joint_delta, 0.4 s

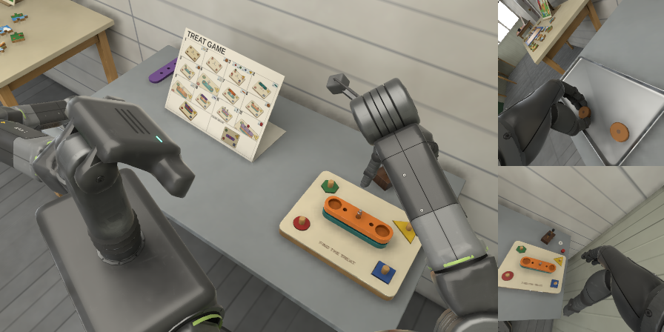R joints 115 35 -73 103 -99 101 -114, 454 -112 459, 0 0 -100, 100 0 0, 96, tips 15 -12 123, 21 106 124, 4 106 125, -13 107 122, -28 104 102. L joints 99 119 -129 86 44 -45 86, 100 773 19, 0 -1 -100, -3 -100 1, 22, tips 15 -28 125, 24 -65 125, 7 -65 125, -10 -41 61, -21 -40 55. Torso joints 329. Base. Camera -32 -346 1010, 39 52 -76, 81 -59 1

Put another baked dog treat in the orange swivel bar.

Rt500500500 L500501502505498496503485t500494499i500503499m500503499r500500500l500500500 B500500500
